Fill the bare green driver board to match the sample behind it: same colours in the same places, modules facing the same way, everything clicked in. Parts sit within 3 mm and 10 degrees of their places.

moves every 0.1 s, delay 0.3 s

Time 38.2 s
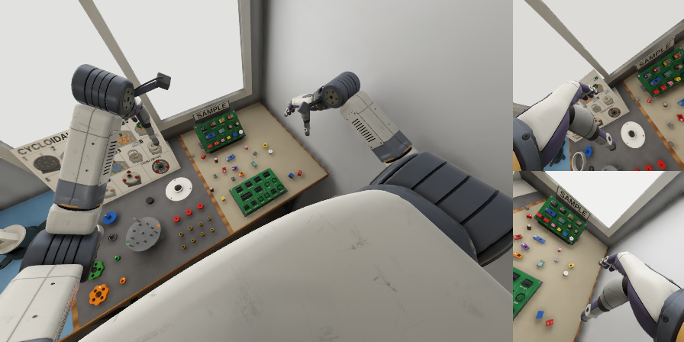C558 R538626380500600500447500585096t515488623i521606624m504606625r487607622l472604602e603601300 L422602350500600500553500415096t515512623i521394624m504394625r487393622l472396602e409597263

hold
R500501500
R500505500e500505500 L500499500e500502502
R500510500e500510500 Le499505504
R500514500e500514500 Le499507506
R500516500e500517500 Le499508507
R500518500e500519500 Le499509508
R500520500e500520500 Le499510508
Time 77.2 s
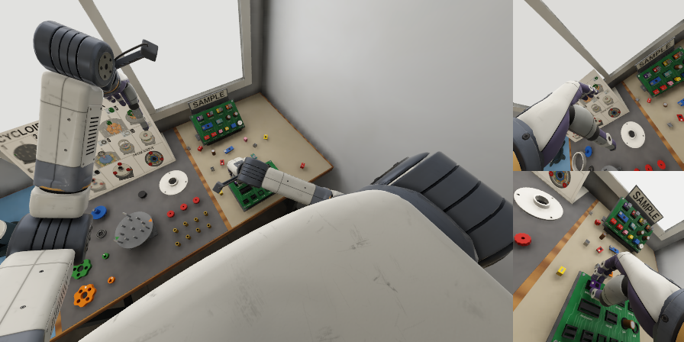C558 R482660339500600500452500588013t515532624i524559626m507561625r490541558l478541552e573624292 L422587350500600500553500415096t515512623i521394624m504394625r487393622l472396602e409589269

Rt500499500i500501500m500501500r500499500
Rt499497500i500503500m500504500r500499500
Ri500504500m500504500
Ri500503500
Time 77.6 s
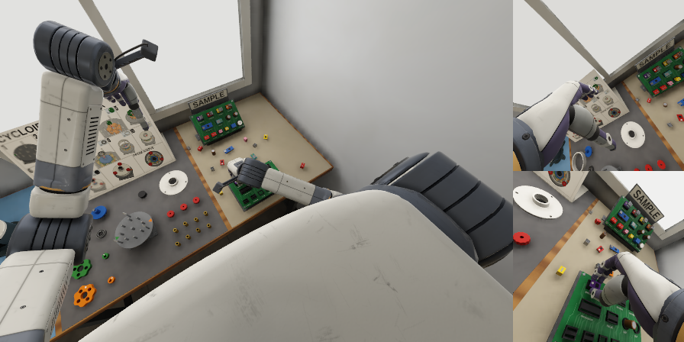C558 R482661339500600500452500588014t516531625i524559626m507560625r490542558l479541552e573624292 L422587350500600500553500415096t515512623i521394624m504394625r487393622l472396602e409589269

Rt500500499i500503500r500500502l500500502
Rt500501500r500498503l500500503
R500499500r500499505l500499503
R500494500r500500504e501499505
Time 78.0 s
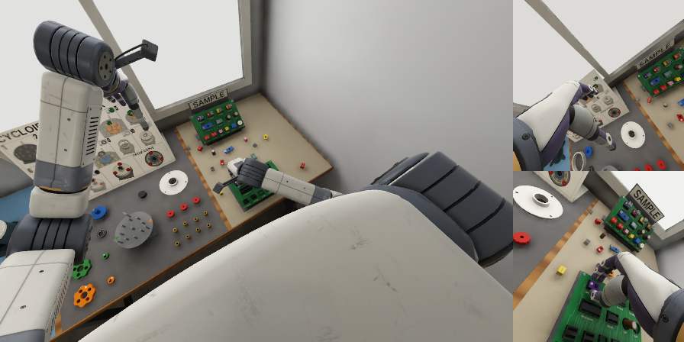C558 R482661339500600500452500588021t515528625i524563626m507565625r490541558l479541552e573624291 L422587350500600500553500415096t515512623i521394624m504394625r487393622l472396602e409589269

R500489500r500501503l500500502e500498506
R500490500r500501503l500500502
Rr500500502
Rr500500502l500500502
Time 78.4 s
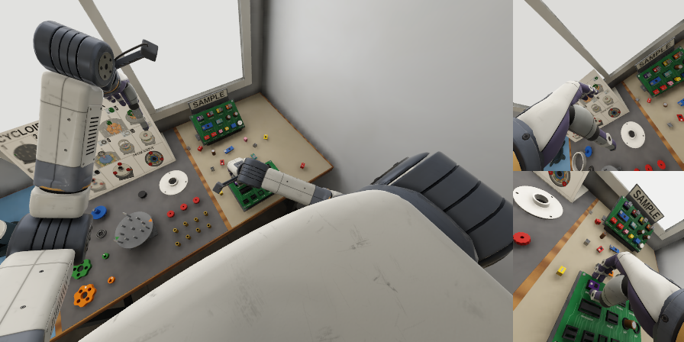C558 R482660339500600500452500588021t515529625i524565626m507565625r490540563l478540556e573624292 L422587350500600500553500415096t515512623i521394624m504394625r487393622l472396602e409589269

Rl501500501
Rl501500501
Rt500506500i499494500m500495500l501499501
hold
Rt500506500i500494500m500494500
Rt500505500i500494500m500494500
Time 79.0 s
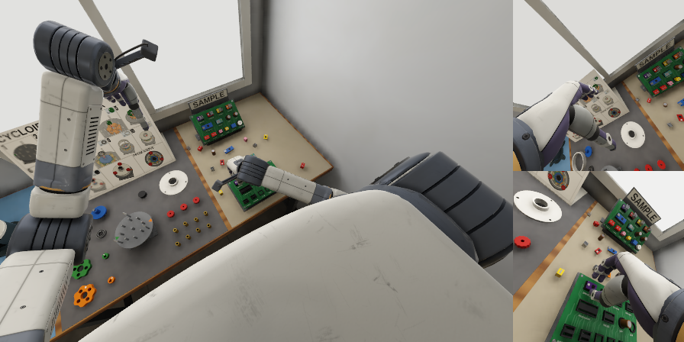C558 R482658339500600500452500588021t515529625i524565626m507565625r490540566l479540559e573624293 L422587350500600500553500415096t515512623i521394624m504394625r487393622l472396602e409589269

Rt500505500i500494500m500494500
Rt500505500i500493500m500494500
Rt500505500m500495500
Rt500504499i499496499m499497499
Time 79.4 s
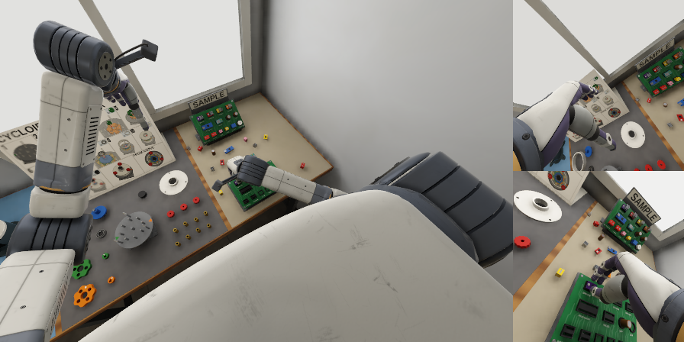C558 R482658339500600500452500588007t515536625i524558626m507558626r490540566l479539559e573624293 L422587350500600500553500415096t515512623i521394624m504394625r487393622l472396602e409589269

R500502499t500508497i499495498m499495498r500500498l500500499
R500504498t501511496i499494497m499494497r500500497l500500497
R500509498t501505499i500498499m500497499r500500497l501500497
R500515499r500500497
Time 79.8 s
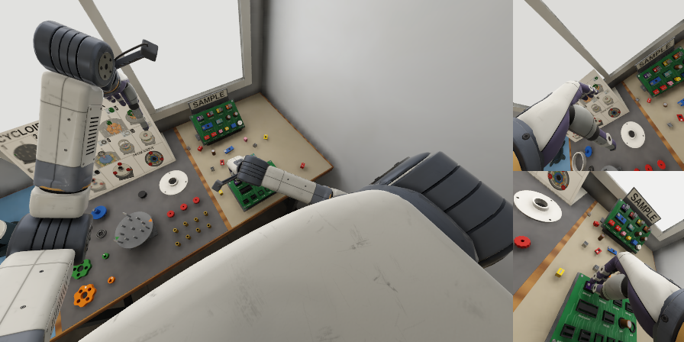C558 R482658339500600500452500588000t515541625i524551626m507552626r490540566l479539559e573624293 L422587350500600500553500415096t515512623i521394624m504394625r487393622l472396602e409589269

R501517499m500499500r500500497l500501498
Rt501509497i498496499m500498500r500501498
Rt501513495i498493498m500496499r500501498l500501498
Rr500500497l500501498
